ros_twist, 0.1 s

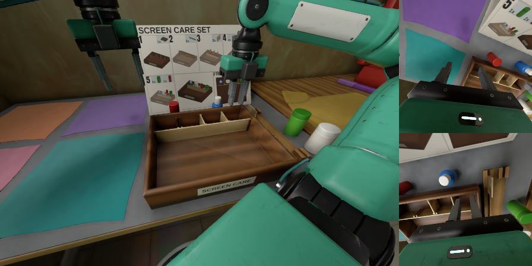R 365 -363 90, 0 1 -100, -37 -93 -1, 22. L 505 -96 159, -1 0 -100, -22 -98 0, 66. Base. Head -36 40. Camera 122 -51 279, 62 -44 -65, -58 -81 0

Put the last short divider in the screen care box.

right_twist: {linear: {x: -0.047, y: -0.208, z: -0.002}, angular: {x: 0.01, y: 0.01, z: -0.04}}
right_gripper: {position: 0.022}
left_twist: {linear: {x: 0.001, y: -0.004, z: -0.001}, angular: {x: 0.00, y: 0.00, z: 0.00}}
left_gripper: {position: 0.066}
cmd_vel: {linear: {x: 0.000, y: 0.000}, angular: {z: 0.00}}
head: {pan: 0.00, tilt: 0.00}
